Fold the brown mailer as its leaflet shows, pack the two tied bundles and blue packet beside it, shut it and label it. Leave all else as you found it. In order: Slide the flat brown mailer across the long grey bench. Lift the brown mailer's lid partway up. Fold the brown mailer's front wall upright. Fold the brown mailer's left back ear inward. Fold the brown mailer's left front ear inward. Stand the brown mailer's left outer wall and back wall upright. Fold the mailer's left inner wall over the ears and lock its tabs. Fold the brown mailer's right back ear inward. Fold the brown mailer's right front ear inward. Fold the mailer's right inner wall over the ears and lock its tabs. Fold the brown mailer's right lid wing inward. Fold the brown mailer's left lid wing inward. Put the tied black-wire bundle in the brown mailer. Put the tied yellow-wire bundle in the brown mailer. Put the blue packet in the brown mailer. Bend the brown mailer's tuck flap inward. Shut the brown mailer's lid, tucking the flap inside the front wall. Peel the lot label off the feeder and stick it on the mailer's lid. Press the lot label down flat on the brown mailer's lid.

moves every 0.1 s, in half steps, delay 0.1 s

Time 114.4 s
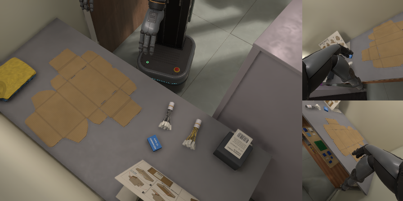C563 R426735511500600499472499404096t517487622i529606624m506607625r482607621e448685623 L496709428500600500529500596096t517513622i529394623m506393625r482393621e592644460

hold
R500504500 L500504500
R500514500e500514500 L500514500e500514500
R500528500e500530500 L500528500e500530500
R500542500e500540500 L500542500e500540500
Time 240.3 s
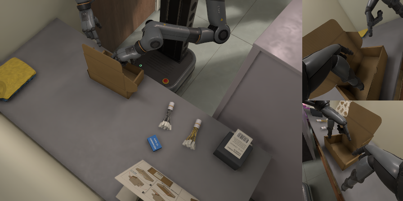C563 R436746465525597500501500400070t517487622i529605624m506544575r487541567e422730575 L465753428473596497591527531070t517512622i529395624m506456575r487460567e581738464

R548508468497472510500 L519496499515468504500
R544508458496474508500 L518496497515470507500
R544508456499474508500 L519496496515470507500
R546508454499474508500 L519496496516468505500
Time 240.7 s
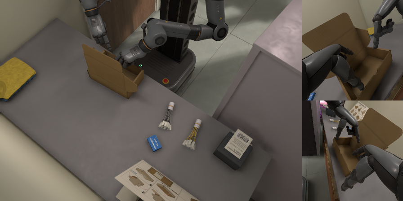C563 R446748458517599502520499402070t517487622i529605624m506544575r487541567e420730567 L469752428469595502580525555070t517512622i529395624m506456575r487460567e581742473

R546510454497474510500 L531498488518470504500
R546510454496474508500 L553500471522478506500
R542510452496474508500 L574502456526484508500
R536512451497478510500 L586504445529484509500e538488515
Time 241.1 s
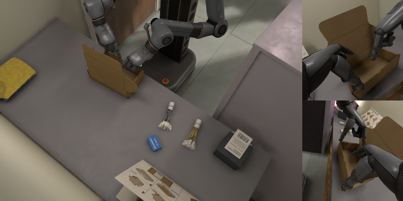C563 R455750448510599504539499408070t517487622i529605624m506544575r487541567e420729553 L478751424463593509566519572070t517512622i529395624m506456575r487460567e582744480

R527514448497484510500 L588506441530484510500e534488510
R516518447495492506500 L587508439528486512500e532488504
R507522445495498506500 L577506436527486510500
R503524443495498506500 L561500434527488513500
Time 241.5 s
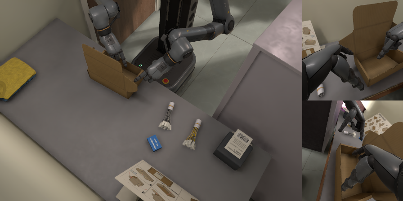C563 R460754437504600502548500412070t517487622i529605624m506544575r487541567e422727541 L496752411454586524557507582070t517512622i529395624m506456575r487460567e590742482

R502518452495498506500 L534492428525494517500
R500510476 L501486420522500524500
L472478417519504526500
L453476421517504527500
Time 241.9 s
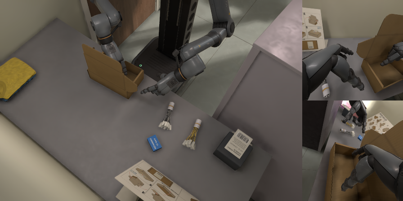C563 R461757429500600500549500413070t517487622i529605624m506544575r487541567e425726534 L501750396442572537554500584070t517512622i529395624m506456575r487460567e589740474

L442476426516504525500
L431480432515506524500
L440484447510504517500
L466492473506502508500
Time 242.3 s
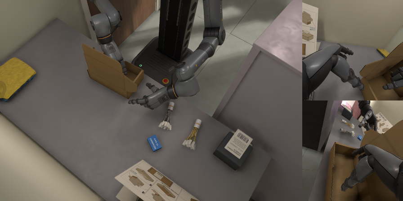C563 R460757429500600499549499413070t517487622i529605624m506544575r487541567e425726534 L487744380432555548558500582070t517512622i529395624m506456575r487460567e575736458

L489498495
hold
hold
hold
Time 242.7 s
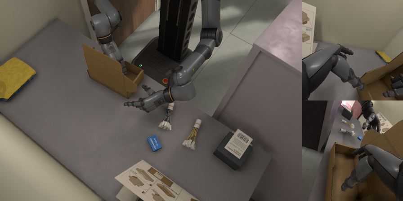C563 R460757429500600499549499413070t517487622i529605624m506544575r487541567e425726534 L485744379431553549558500581070t517512622i529395624m506456575r487460567e571734454

hold
R501498502 L500502500
hold
R501498502
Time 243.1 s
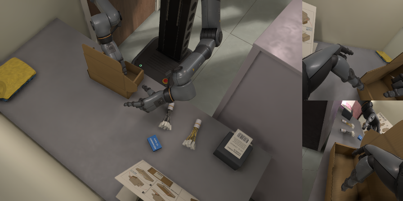C563 R461757429500600499549499413070t517487622i529605624m506544575r487541567e425726534 L485744379431554549558500582070t517512622i529395624m506456575r487460567e571734454

hold
hold
R504538499 L506502495500498500500t500496501i500505501
R509576499 L514502492t499490501i499510501
R509594499500498500500 L513500493500498500500t499489502i499511501
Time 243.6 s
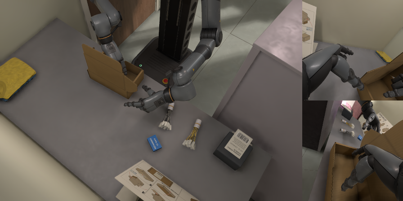C563 R461759429500600499549499413070t517487622i529605624m506544575r487541567e425727535 L485744378431554549557500582069t517512622i529396624m506456575r487460567e571734454

R508588497 Lt500487501i499512500
R506568501 L500500500t500488500i499511500
R501546502 Lt500490500i499511500
R501534502 Lt500490500i500505500
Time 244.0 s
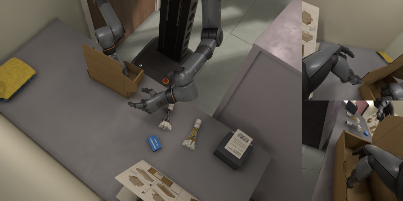C563 R462777429500600500550500413070t517487622i529605624m506544575r487541567e430731536 L487744377431554548557500582046t517497624i527412625m506456575r487460567e572734454

R500532500 Lt500496500i500504500
R500526503 Li500504500
R500524503503500500500 Lt500499500
hold
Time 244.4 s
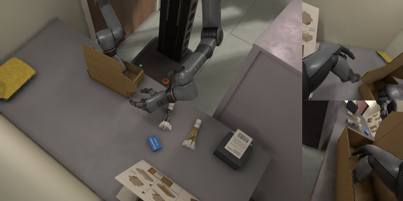C563 R463781428501600498550498413072t516486621i529605624m506544575r487541567e431732536 L487744378431554548557500582035t517489624i527419625m506456575r487460567e572734454

Lt500498500
Rt501503501 Lt500498499i500505499m500500499
R498524504 Lt500500499i500500499m500499500
Rt501504501 L498502494t500499500i500499500m500499500
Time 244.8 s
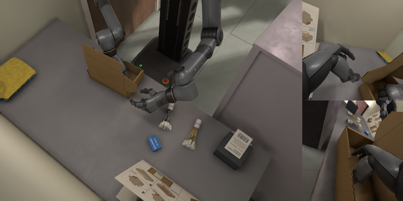C563 R463781428501600498550498413072t516485621i529605624m506544575r487541567e431732536 L487744378431554548557500582032t517487624i526422625m506456575r487460567e572734454

Ri500502500 Lm500500501
Rt501505502 Lm500501500
hold
hold
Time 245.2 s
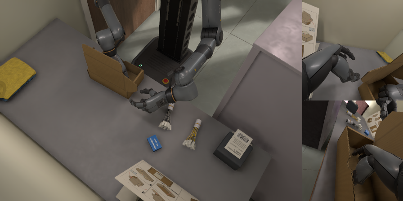C563 R463781428501600498550498413072t517486621i529605624m506544575r487541567e431732536 L487744378431554548557500582031t517486624i526421625m506456575r487460567e571734454

L471506508
Rt501506502i500502499 L448510523
Rt502506502 L462516540
Ri500503499 L491522556
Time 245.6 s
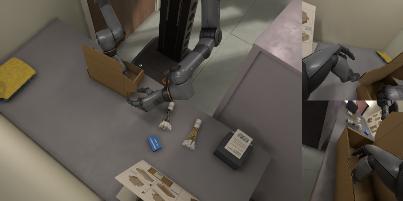C563 R462781428501600498550498413072t517485621i529604624m506544575r487541567e431732536 L482745380430554548557500582032t515487624i526421625m506457575r487460567e570735455

L504528566
R504524505t500508502i501505498 L499532570t503498500
Rt500509502 L482526564t502496500
R502524503t500508503 L468516558t502496500
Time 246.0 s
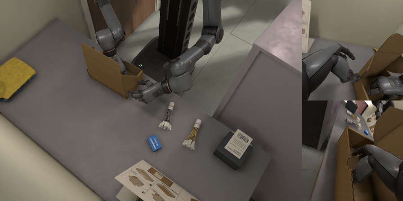C563 R462781428501600498549498413072t518485621i529605624m506544575r487541567e431732536 L483749394431554548557500582033t517489624i526421625m506457575r487460567e575741467

R504524502t500509503 L454504546
Ri500504499 L444498531t501497500
Rt499509502 L439496515
L433496514e458504496
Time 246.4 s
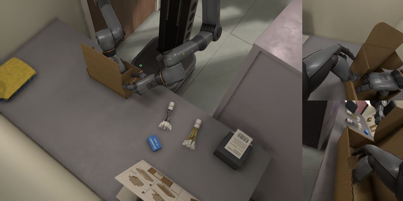C563 R462781428500600498548498413072t518485621i529604624m506544575r487541567e431732536 L476750402430554547556500583031t517487624i526421625m506457575r487460567e574743471

L451496514e469502498
Rt499514504
Rt499515504i500498501 L487496509t501500500
Rt499514503i500497501 Li500504500
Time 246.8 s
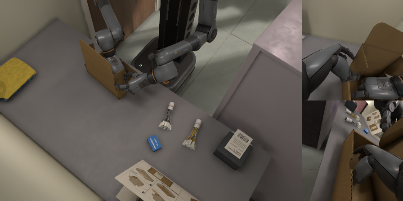C563 R461781428500600498548498412078t518483620i529610622m506544575r487541567e431732537 L468750402430554547555500583031t517485623i527418625m506457575r487460567e568743470

Rt499513503i500497501
Rt499512503i500496501 Lt500501500i499505500
Rt498510502i499495502
Rt498509502i499494503
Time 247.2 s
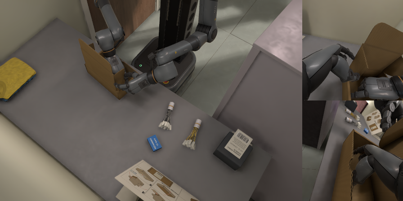C563 R461781428500600499548499412076t517484621i529610622m506544575r487541567e431732537 L468749402430554547555499584031t517485623i527419625m506457575r487460567e568743470

Rt498509502i499493503 Li500505500
Rt498508501
Ri499494502 Lt501494500i500506500
Ri500494502 Lt502481497i499519497m500500498r500500498
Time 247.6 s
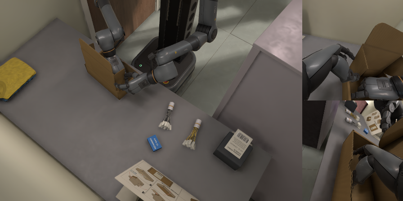C563 R461781428500600498548498412074t516485621i529607623m506544575r487541567e431732537 L468750402430554547555499584031t516486623i527420625m506457575r487460567e568743470

Ri499494502 Lt503468492i497531492m500500497r500500497
Lt504465490i497534490m500500497
Rt500506502 Lm500500497r500500497
Ri500499500 Lm500500497r500500497
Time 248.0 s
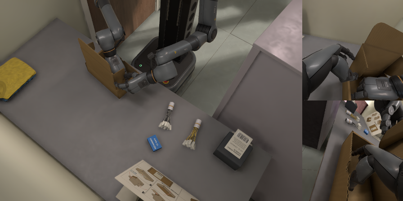C563 R462780428501600498548498413069t516487621i529602625m506544575r487541567e431732536 L467750403430554547556500583025t511481623i526422625m506457572r487460564e568744470

Lm500500497
Ri500501499 Lm500500497r500500497
Rt500506501i500502499
Rt500505501i500502499 Lm500500497r500500497
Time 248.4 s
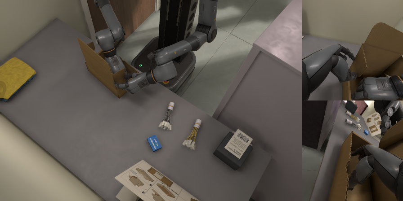C563 R462780428501600497549497413069t516487621i529602625m506544575r487541567e431732536 L467750403430554547556500583024t509480622i526423625m506456569r487460561e568744470

hold
Ri500499500 Lm500500497r500499498
Ri500498501
R502526506i500496501
Rt500505501i499495502 Lm500499499r500499499
Ri499494502
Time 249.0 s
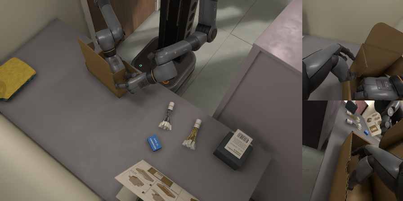C563 R462780428501600498549498413069t517487621i529602624m506544575r487541567e431732536 L467750403430554547556500583023t509480622i526423625m506456564r487459557e568744470

Ri499493502
Ri499492502
Rt501505501
Ri499491502
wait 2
Ri499491502
hold
Ri499490502
hold
Ri499490502
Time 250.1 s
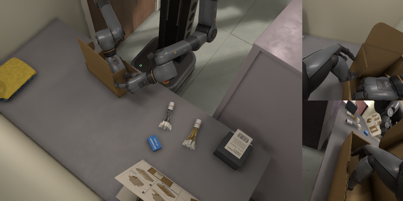C563 R462780428502600497549497413069t517487621i528600625m506544575r487541567e431732536 L467750403430554547556500583024t509480622i526423625m506455564r487458557e568744470

Ri499490502
Ri499489502
hold
hold
Ri499490502
hold
Rt500506501
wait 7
L495496496501506502500t510472492i498530491
L494494492501512502500t509483497i499520496m500500504r500501503
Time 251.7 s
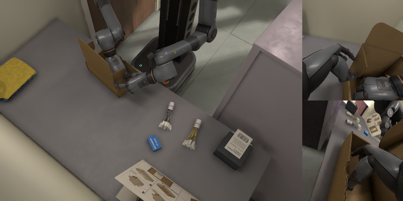C563 R463780428502600497549497413068t517487621i528600625m506544575r487541567e431732537 L467750403430554547556500583024t509480622i526423625m506455564r487458557e568744470

L495492489500514500500t507499500i500505499m500499507r500503506
L493490487500514500500t506506501i500498500m500501510r500503507
L495488486501514502500t506507501i500497500r500501506
L497490485501514502500t507506501r500499505
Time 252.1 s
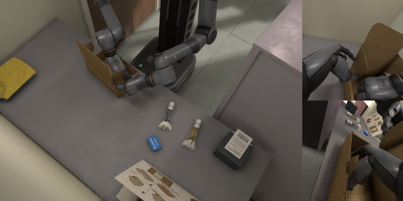C563 R463780428502600497549497413068t517487621i528600625m506544575r487541567e431732537 L466749401435554554564500577028t513484623i526423625m506456572r487461563e567741465

Rt499506502 L497494485500512500500t506504501i500497501m500500502
L497498485500512500500t505502500
L497498485500512500500t504500500i500501500
Rt499505501 L493498487500510500500t503498500
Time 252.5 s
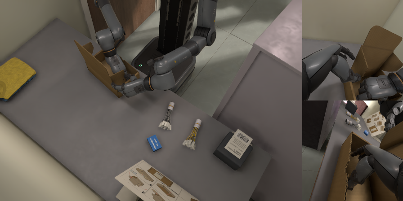C563 R463780428502600497549497413068t517487621i528599625m506544575r487541567e431732536 L466747399440553560571500571036t518490624i527419625m506456575r487460567e564738459

L476500505500506500500t502497500
L459502522t501496500
L444504528t499497500i500501500
L438504527t498490500i499508500m500500498r500500499
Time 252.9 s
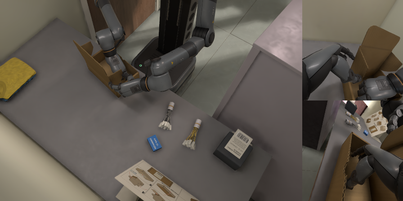C563 R463780428502600497549496413064t517489622i528596626m506544575r487541567e431732537 L462747400442554561573500568038t519493624i527420625m506456575r487460567e562737457

Rt500503500 L458504513t498488499i499510499m500500497r500500497
Lt499489499i499508499
Ri499494501 Lm500500497r500500497
Lt501494500i500504500m500500497r500500498
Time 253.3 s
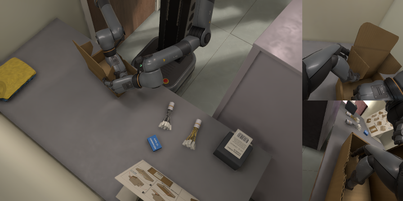C563 R463780428502600497549497413064t517489621i528597626m506544575r487541567e431732536 L455747404443554562573500568026t517485623i526428624m506456572r487460564e558737457

Ri500495501 Lt501494500i500504500m500500497r500499498
Lt501494500i500505500r500499498
Lt501493499i500505499m500500498r500499498
Rt501502501 Lt501495500i500503500m500500498r500500498
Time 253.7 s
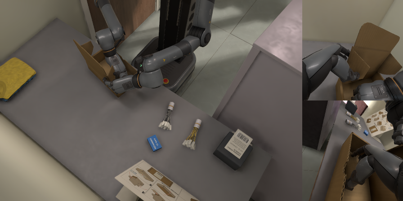C563 R463780428502600497549497413064t517490621i528597626m506544575r487541567e431732536 L455747404442554562573500568022t517482623i526431625m506456569r487458561e558737457

hold
Ri500496501 Lt500497500m500499500
Lt500498500i500501500m500500501r500500501
Lm500500502r500500502
Rt501502500i500497500 Lt500499500m500500503r500501503
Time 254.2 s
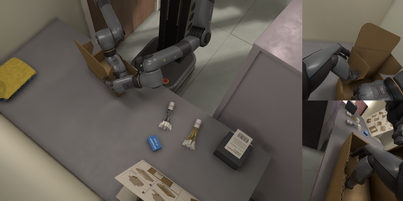C563 R463780428502600497549497413064t517490622i528597626m506544575r487541567e431732536 L455747404442554562573500568022t517482624i526431625m506456569r487459561e558737458

Ri500498500 Li500500499m500500503
Lr500500502
Lt501496499i500503499m500500502r500500502
Lt500492499i499506499m500500501r500500501
Lm500500499r500500499
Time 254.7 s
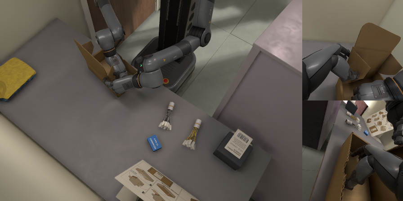C563 R462780428501600497549497413064t517490622i528597626m506544575r487541567e431732536 L455747404443554562573500568022t517482624i526431624m506456572r487459564e558737458

Lm500500498
Lt501492499i500506499m500500497r500500498
Lt501491499i499507499m500500497r500499498
Rt502502501 Lt501490498i499508498r500499497
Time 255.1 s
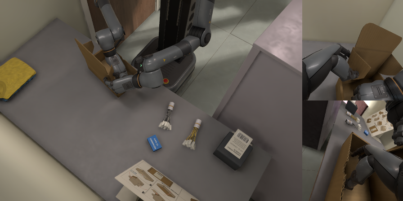C563 R462780428501600497549497413064t517490622i528598626m506544575r487541567e431732536 L455747404443554562573500568016t517478623i525434624m506456570r487459562e558737458

Ri500496501 Lt501490498i499509498m500500498
Lt501489498i499510498m500500498r500500498
L499504496t501490498i499510497m500500498r500500498
Lt501489498i499511497m500499498r500499498
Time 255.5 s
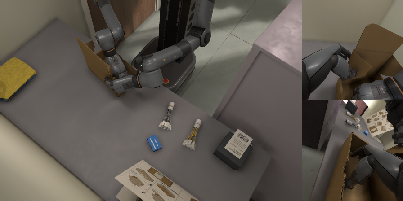C563 R462780428501600497550497413064t517490622i528597626m506544575r487541567e431732536 L455747404442554562573500568007t517471623i525440623m506456567r487458559e558737458

Lt501488497i499511496m500499498r500499498
Lt501487497i499511496
Lt501487496i499511496
Lt501488497i499511496
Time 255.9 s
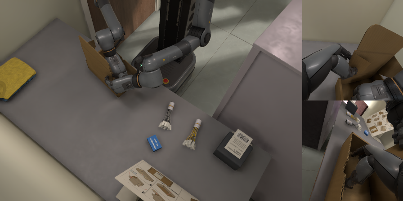C563 R462780428501600497550497413064t517490622i528597626m506544575r487541567e431732536 L454747404442554562573500568000t517466622i524445622m506455565r486457557e558737458

Lt500488496i499512495m500501501r500500501
Lt501487496i499513495
Ri500497500 Lt501485495i499514494r500501501
Lt501487496i499512495
L504504492t501495498i500504498r500500499
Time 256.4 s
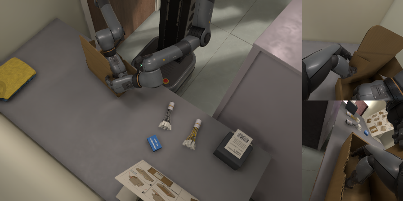C563 R462780428501600497550497413064t517490622i528597625m506544575r487541567e431732536 L454747404442554562573500568000t517465622i524447622m506456566r487458558e558737458

L507504490t500501500i500499500r500499499
Ri500496501 L508504487t500501500i500499500
Ri499495501 L508504487t499502500i500498500
Ri499494502 L506504488t500501499i500499499
